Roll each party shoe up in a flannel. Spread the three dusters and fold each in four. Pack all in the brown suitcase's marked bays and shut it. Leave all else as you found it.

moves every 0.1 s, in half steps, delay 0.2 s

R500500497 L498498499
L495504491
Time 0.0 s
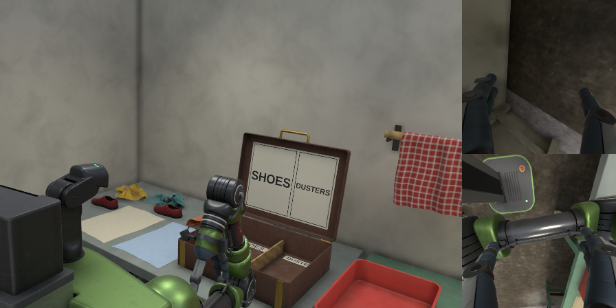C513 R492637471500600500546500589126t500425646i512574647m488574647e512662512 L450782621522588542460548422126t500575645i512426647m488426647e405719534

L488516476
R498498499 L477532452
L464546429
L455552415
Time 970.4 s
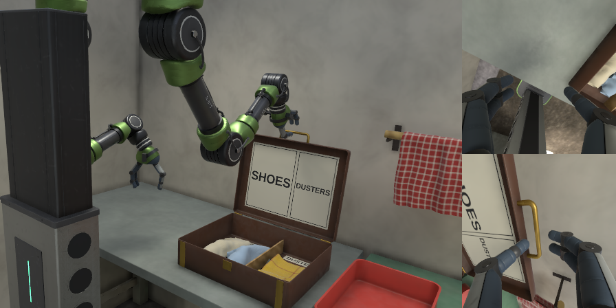C513 R563563633551549571529413540030t500476645i512523647m488523647e497564540 L426624622500600500598500481080t500549645i512452646m488452646e370582549

R513510515495500504500
R512510514495500504500
R512510514495500504500
R512510514495500504500
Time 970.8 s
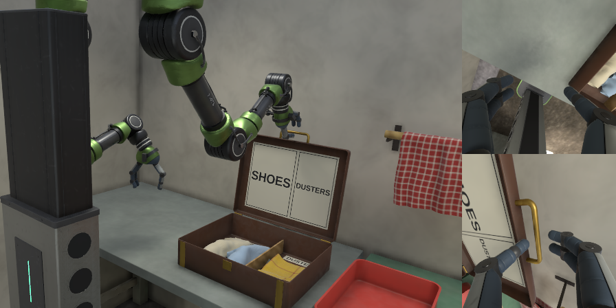C513 R565565636549553569531415543030t500476645i512523647m488523647e499561543 L426624622500600500598500481080t500549645i512452646m488452646e370582549

R512510514495500504500
R509510512495500504500
R505506509
R504502505
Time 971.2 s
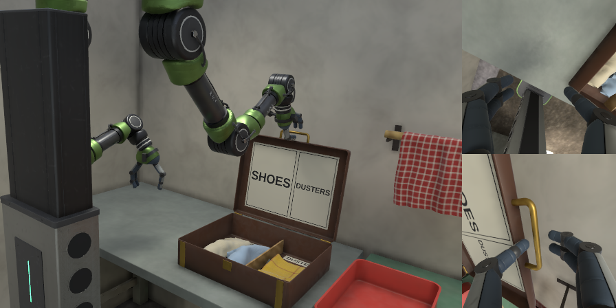C513 R567567639548557567533418546030t500476645i512523647m488523647e501558546 L426624622500600500598500481080t500549645i512452646m488452646e370582549

hold
hold
hold
hold
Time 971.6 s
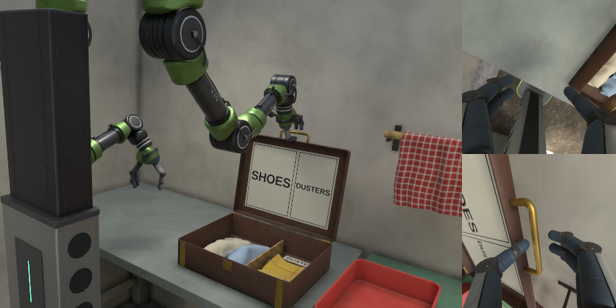C513 R568568640548558566534419547030t500476645i512523647m488523647e502557547 L426624622500600500598500481080t500549645i512452646m488452646e370582549

hold
R497500498t500504500i500495499m500495499
Rt500505500i500494499m500494499
R496500495i500494500m500494500
R498500496t500505500i500495500m500495500
R498502496t500505500i500496500m500496500
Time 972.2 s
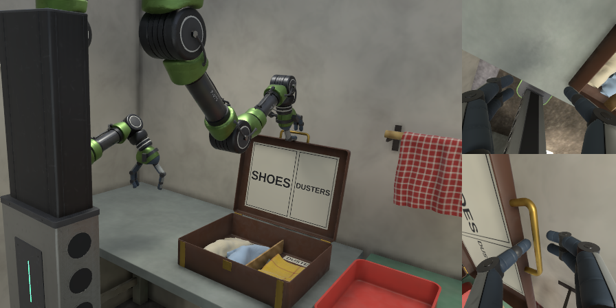C513 R568568640548558566534419547023t500479645i512519646m488519646e502557547 L426624622500600500598500481080t500549645i512452646m488452646e370582549

Rt500505500i500495500m500495500
R498502496t500505500i500495500m500495500
Rt500505500i500495500m500495500
R498502496t500505500i500495500m500495500
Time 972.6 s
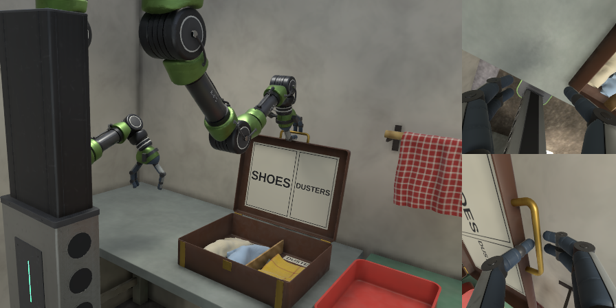C513 R568569640548558566534419547012t500485645i512514647m488514647e502557547 L426624622500600500598500481080t500549645i512452646m488452646e370582549

R497500498t500505500i500495500m500495500
R497500498t500505500i500495500m500495500
Rt500505500i500495500m500495500
Rt500502499i500498499m500498499
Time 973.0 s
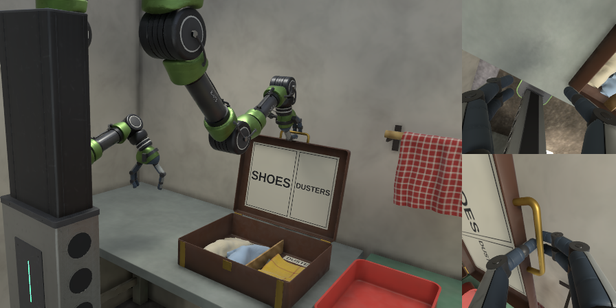C513 R568569640548558566534419547001t500490645i512509647m488509647e502557547 L426624622500600500598500481080t500549645i512452646m488452646e370582549

Rt500506496i500495497m500495497
Rt500510494i500492495m500492495
Rt500511494i500491496m500492496
Ri500493497
Rt500509496m500494498
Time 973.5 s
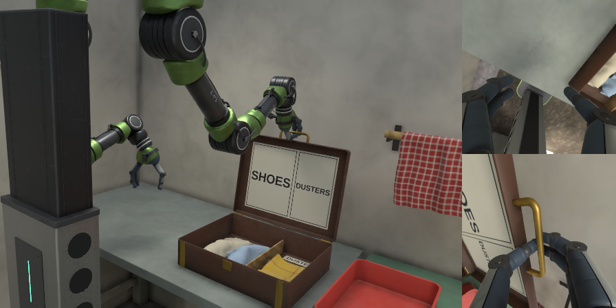C513 R568570640548558566534419547000t500495644i512504645m488504645e502557547 L426624622500600500598500481080t500549645i512452646m488452646e370582549

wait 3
Ri500494497m500494497
R498492496
hold
hold
Rt500509496
L497498498
hold
R496494495
R495492491
R491490485503500500500t500509496
R486490479504500498500
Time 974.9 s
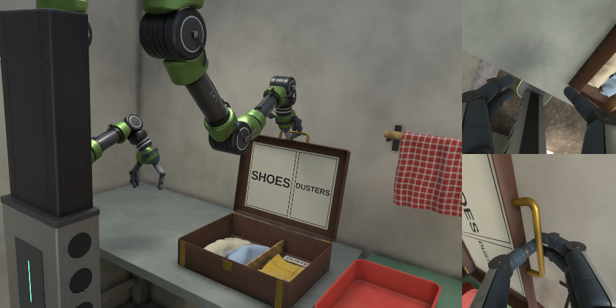C513 R568570640548558566534419547000t500494644i512503645m488503645e501558546 L426624622500600500598500481080t500549645i512452646m488452646e370582548

R482490474505500496500
R476490466506500495500
R472490461506500495500
R467486454506500495500
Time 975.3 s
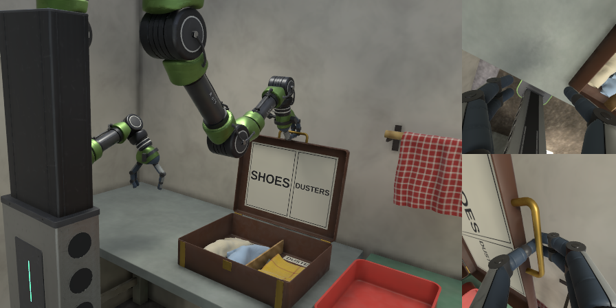C513 R566569637548556567533417546000t500494644i512503645m488503645e500560544 L426624622500600500598500481080t500549645i512452646m488452646e370582548

R465488450506500495500
R464490449506500495500
R464492449506500495500
R464494449506500495500
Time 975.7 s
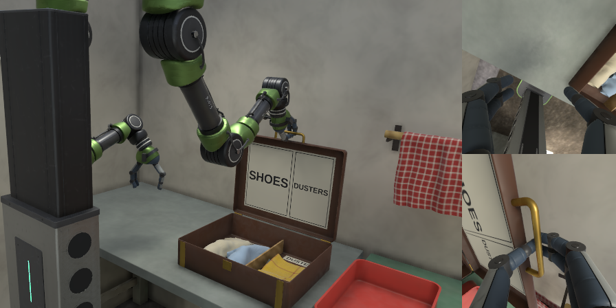C513 R561568631550552569531415542000t500493644i512503644m488502645e495566538 L426624622500600500598500481080t500549645i512452646m488452646e370582548

R464494449505500496500
R464496449505500496500
R464498449
R464498452504500498500
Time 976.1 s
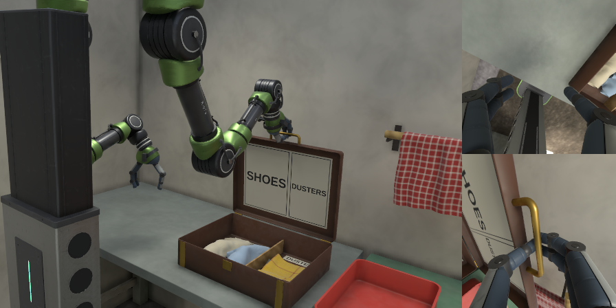C513 R556568623551548571528412539000t500493645i512502644m488502645e490572530 L426624622500600500598500481080t500549645i512452646m488452646e370582548

R467500454
R472500461
R476498466501500498500
R481498473
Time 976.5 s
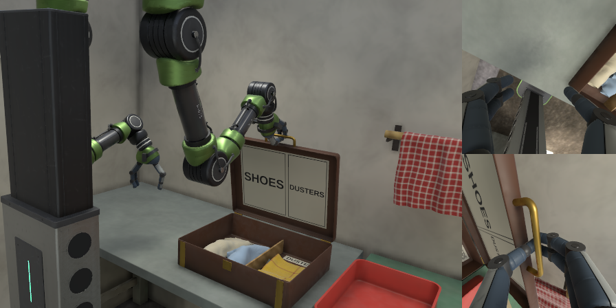C513 R550569615552546572527411537000t500493645i512502644m488502644e485576523 L426624622500600500598500481080t500549645i512452646m488452646e370582549

R484498478501500498500
R489496484i500496498m500496498
hold
hold
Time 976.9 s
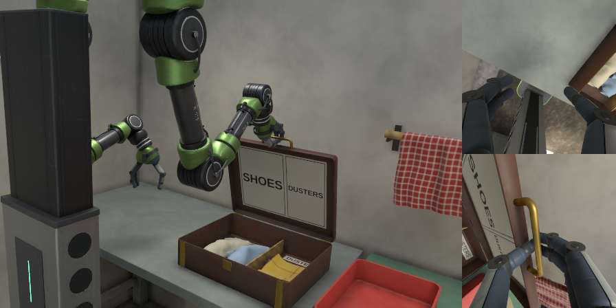C513 R547569611552545572526411537000t500492645i512502644m488502644e482578518 L426624622500600500598500481080t500549645i512452646m488452646e370582549

hold
R493496492
R490498487
R485502481501500498500
R481506473
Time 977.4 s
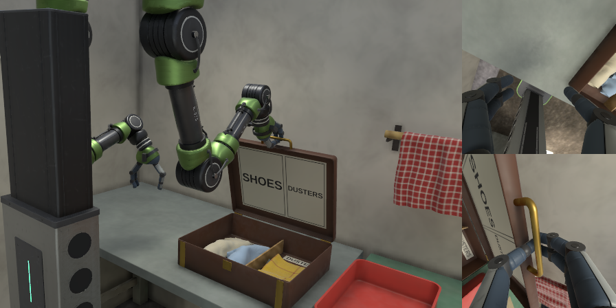C513 R546570610552545572526411536000t500492645i512502644m488502644e481578518 L426624622500600500598500481080t500549645i512452646m488452646e370582549

R473510464i500495498
R467512457m500495498
R464518452
R462520448t500510496
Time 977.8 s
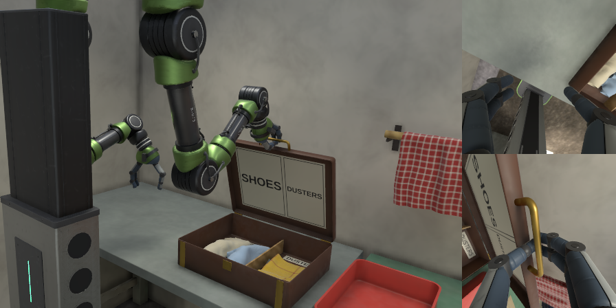C513 R544571606553544573526410536000t500493645i512502644m488502644e478580514 L426624622500600500598500481080t500549645i512452646m488452646e370582549

R460522447499500502500
R460524447498500503500
R462526448496500505500
R462528448494500505500
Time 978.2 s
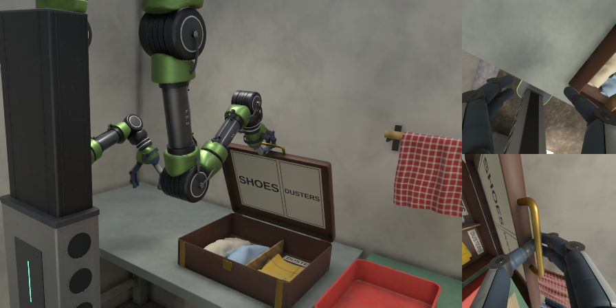C513 R538575598553544573526410536000t500494645i512502645m488502645e472582505 L426624622500600500598500481080t500549645i512452646m488452646e370582549

R464530449494500505500i500494498
R462532451492500504500
R464534452494500505500t500509496
R464534452494500505500t500511494m500494497
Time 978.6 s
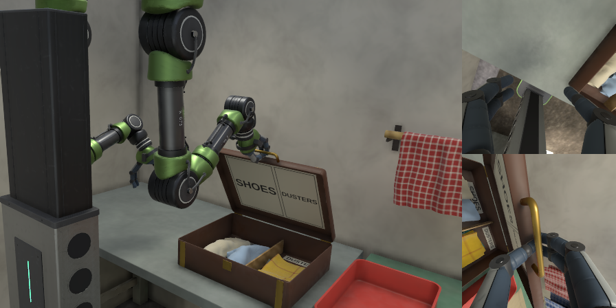C513 R532580590551548571528412538000t500495645i512502645m488502645e466583496 L426624622500600500598500481080t500549645i512452646m488452646e370582549

R465536453494500505500
R465538453494500505500
R467536457494500505500i500494497
R471534460494500505500t500510495
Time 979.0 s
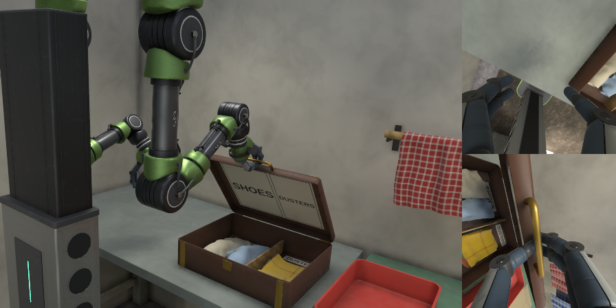C513 R526586582550552569531414542000t500495644i512502645m488502645e460583487 L426624622500600500598500481080t500549645i512452646m488452646e370582549

R474530465494500505500
R478528470495500504500
R483522477496500502500
R486516482
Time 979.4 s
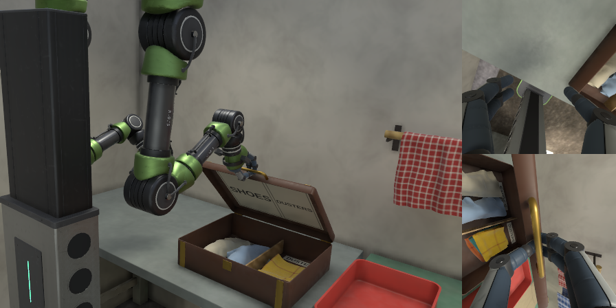C513 R521593575548556567533417545000t500495644i512502645m488502645e455581480 L426624622500600500598500481080t500549645i512452646m488452646e370582549

hold
R493502492
hold
hold
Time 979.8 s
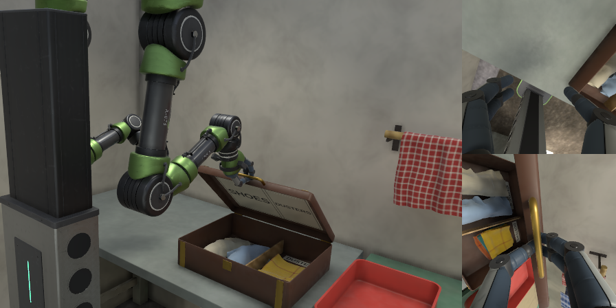C513 R519597572548557566534418546000t500495644i512502645m488502645e452580476 L426624622500600500598500481080t500549645i512452646m488452646e370582549

hold
R493506492498500503500t500505498i500499499m500498499
R488516486496500502500t500501500i500502501m500501501
R484526478495500504500
R481530475495500504500
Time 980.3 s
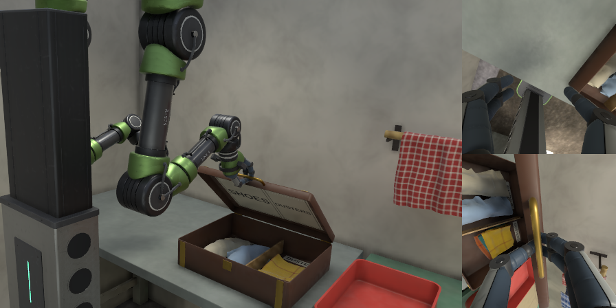C513 R519597572548558566534418547000t500495644i512502645m488502645e452580476 L426624622500600500598500481080t500549645i512452646m488452646e370582549

R479534471495500504500
R479538471495500504500t500506497i500496498m500496498
R478542470495500504500t500511495i500493497m500493497
R476546469495500504500t500512494i500492496m500492496
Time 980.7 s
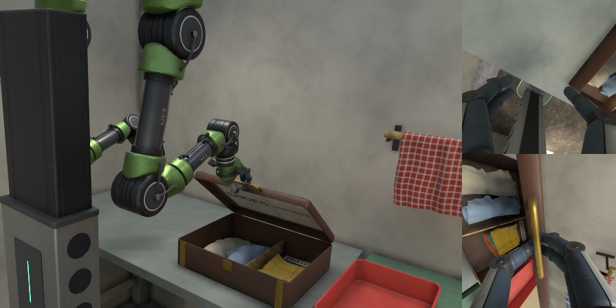C513 R516602568546561564536421549000t500494645i512504646m488504646e450579472 L426624622500600500598500481080t500549645i512452646m488452646e370582549

R474550468494500505500t500508496i500495498m500495498
R477552467494500505500t500501499i500500501m500500501
R477556467494500505500i500501501m500501501
R478558470495500504500t500501500
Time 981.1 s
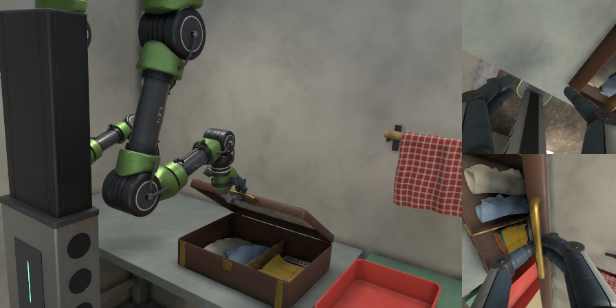C513 R512611563545564562538423552000t500496644i512502645m488502645e446577467 L426624622500600500598500481080t500549645i512452646m488452646e370582549

R478560470495500504500t500504499i500498499m500498499
R479560471495500504500t500508496i500495497m500495497
R481562473495500504500t500512494i500492496m500492496
R483562477495500504500t500509495i500494497m500494497
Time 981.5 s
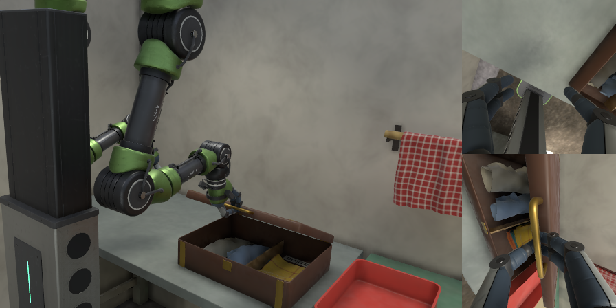C513 R508621558543567560539426554000t500494645i512503646m488503646e443575463 L426624622500600500598500481080t500549645i512452646m488452646e370582549

R484564478495500504500t500501499i500499500m500499500
R485562481i500501500m500501500
R486560482498500503500
R488558483498500503500t500502499
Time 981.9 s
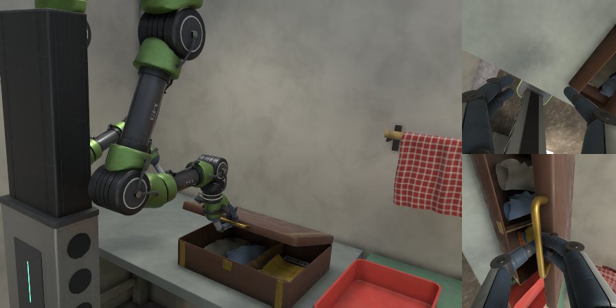C513 R506632554542570558541429557000t500496644i512502645m488502645e442574460 L426624622500600500598500481080t500549645i512452646m488452646e370582549

R491556485t500504499i500498500m500498500
R491554488496500502500t500508497i500494498m500494498
R492550491t500511495i500492497m500492497
R493546492t500505497i500497498m500497498
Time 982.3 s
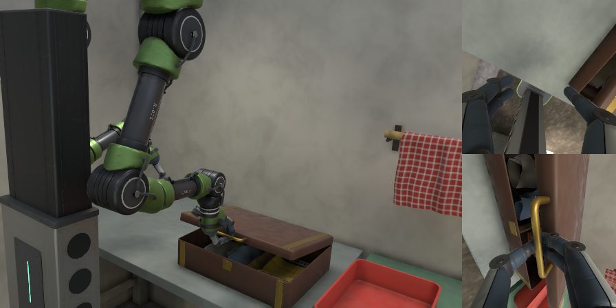C513 R504643551541572557542430558000t500495644i512503646m488503646e441573460 L426624622500600500598500481080t500549645i512452646m488452646e370582549

R495540494t500501500i500501500m500501500
R496534495499500502500t500505498i500497499m500497499
R496522495t500510495i500493497m500493497
Rt500511494i500492496m500492496
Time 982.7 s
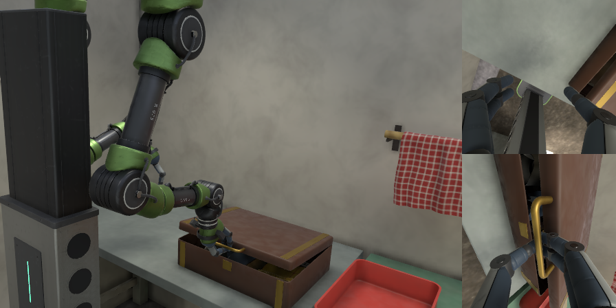C513 R503652550540572556542431559000t500495644i512503646m488503646e442574460 L426624622500600500598500481080t500549645i512452646m488452646e370582549

Ri500492496
hold
R498498499
hold
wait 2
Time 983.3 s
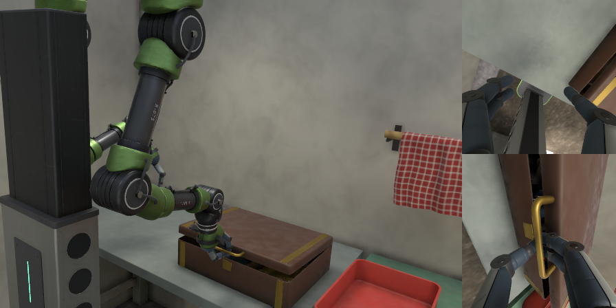C513 R502655550540573555543432559000t500497644i512502645m488502645e442574461 L426624622500600500598500481080t500549645i512452646m488452646e370582549

hold
R500500500
hold
hold
Rm500493497
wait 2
R500502500
R500504500
R500506500
R500508500t500507497i500495498m500495498
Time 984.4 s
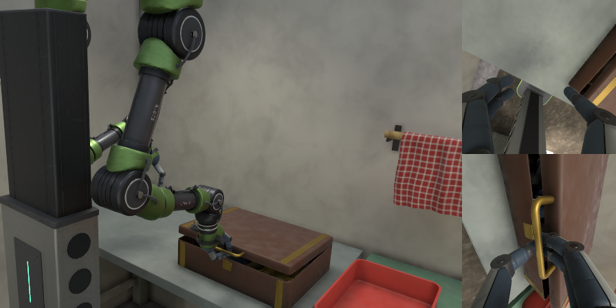C513 R503655550540573555543432559000t500497644i512502645m488502645e443574461 L426624622500600500598500481080t500549645i512452646m488452646e370582549

R500508500t500501500i500499500m500499500
R500508500t500499500i500501500m500501500
R500508500
R500508497t500501499
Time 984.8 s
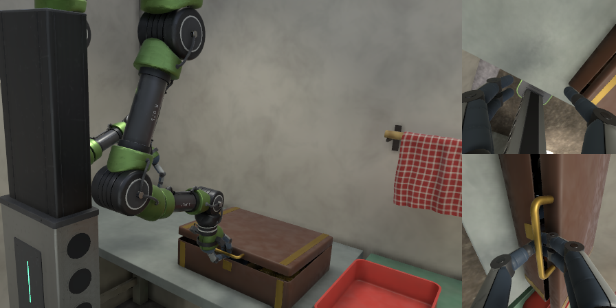C513 R503656550540573555543432559000t500496644i512502646m488502646e443575462 L425624622500600500598500481080t500549645i512452646m488452646e370582549

R500508497
R498508499t500506498i500497499m500497499
R498508499t500510495i500493497m500493497
R498508499t500509496i500494498m500494498
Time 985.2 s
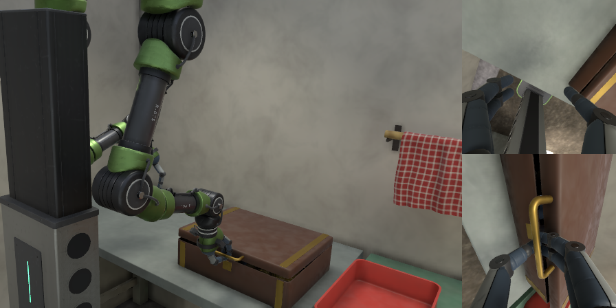C513 R503658550540573555543432559000t500495644i512503646m488503646e443575462 L426624622500600500598500481080t500549645i512452646m488452646e370582549

R500508497t500501499i500499500m500499500
R498508499t500500501i500501500m500501500
R498508499t500501500i500501500m500501500
R498508499t500501500
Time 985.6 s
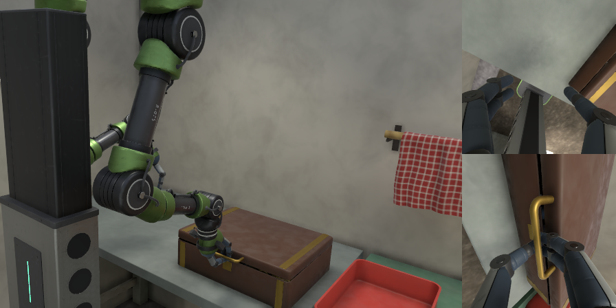C513 R503660550540573555543432559000t500496644i512502646m488502646e443575462 L426624622500600500598500481080t500549645i512452646m488452646e370582549

R500508497t500503498i500499499m500499499
R500508497t500508496i500495498m500495498
R498508499t500502499i500499500m500499500
R498508499t500501500
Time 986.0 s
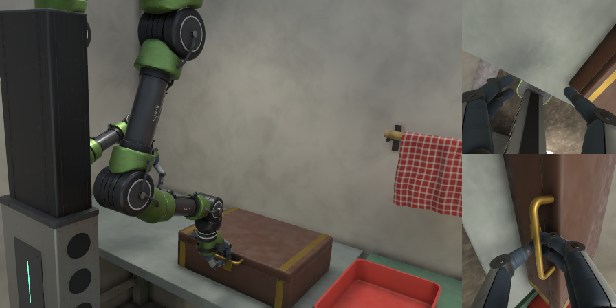C513 R503661550540573555543432559000t500495644i512504646m488504646e444575463 L426624622500600500598500481080t500549645i512452646m488452646e370582549

R498506499t500499500
Rm500499500
hold
Rt500501500
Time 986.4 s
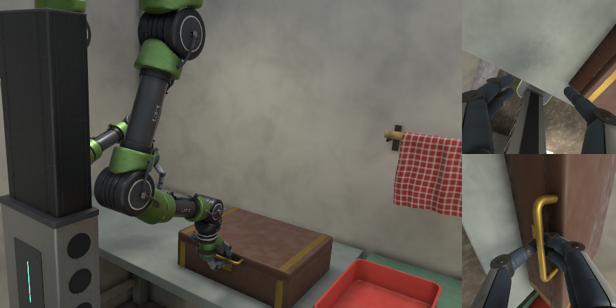C513 R502663550540573555543432559000t500496644i512504646m488504646e444575463 L426624622500600500598500481080t500549645i512452646m488452646e370582549

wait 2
Rt500499500i500501500m500501500
R498500499t500493501i500508501m500508501
Rt500485501i500515501m500515501
Rt500484501i500516501m500516501
Ri500512500m500512500
Rt500495500i500509500m500509500
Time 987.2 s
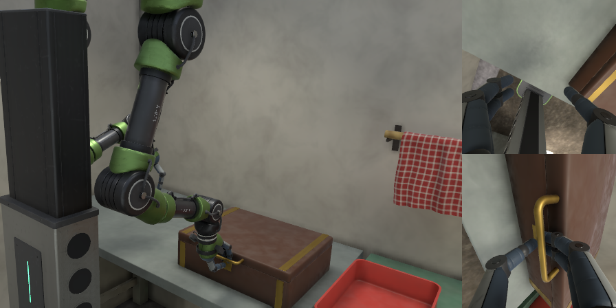C513 R502663549540573555543432559008t500486645i512512647m488512647e444575463 L426624622500600500598500481080t500549645i512452646m488452646e370582549

R503498502i500508500m500508500
hold
Ri500507501m500507501
hold
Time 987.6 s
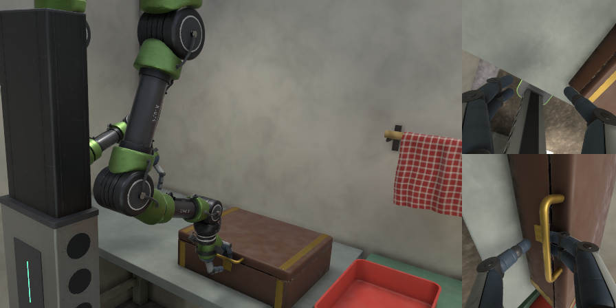C513 R502663549540573555543432559023t500478646i512518646m488518646e444575463 L425624621500600500598500481080t500549645i512452646m488452646e370582549

R503496502i500506502m500506501
Ri500506502m500506501
R502496501
R502496501i500505501m500505501
R502496501
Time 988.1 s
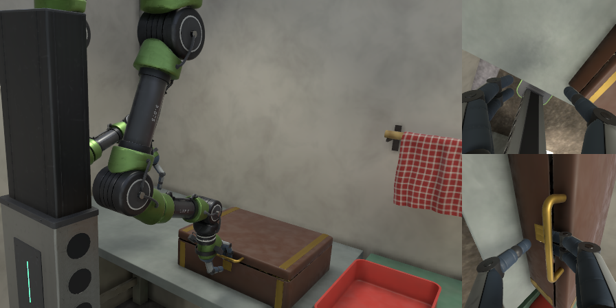C513 R502663548540573555543432559026t500478646i512521647m488521646e443575463 L425624621500600500598500481080t500549645i512452646m488452646e370582549

R500494500
Ri500503500m500503501
Ri500502500
Ri500500501m500500501
Ri500499500m500499501
